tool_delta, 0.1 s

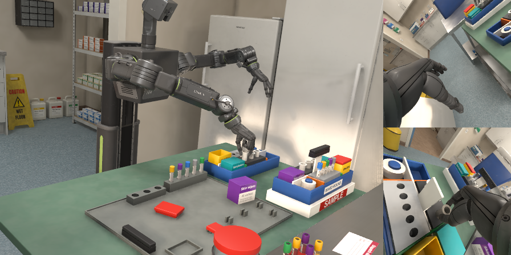R 241 468 1403, 4 100 -2, 98 -4 -18, 6, tips 13 26 104, 13 53 105, 6 38 53, -9 36 47, -18 35 43. L 352 323 1892, 0 100 0, -82 0 57, 81, tips 13 10 103, 18 -89 104, 3 -90 105, -11 -90 102, -24 -88 86. Base. Camera 552, 2 27 96, 100 -9 0

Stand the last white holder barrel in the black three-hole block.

R501499511500500500494t500506499i501494499m500500500r500499501l500500500 L500500500 B500500500
